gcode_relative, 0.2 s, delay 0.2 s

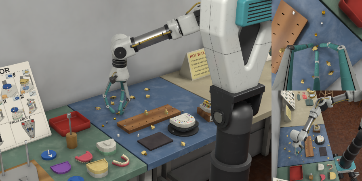R 643 -6 17, 1 6 -100, 99 13 2, 26, tips 0 -20 200, 16 10 199, -17 10 200. Base. Camera -753 878 869, 74 -52 -42, -58 -82 -1

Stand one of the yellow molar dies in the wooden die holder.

G91 G1 X0.2 Y0.8 Z3.6 A6.5 B4.2 C-15.9 S26.6
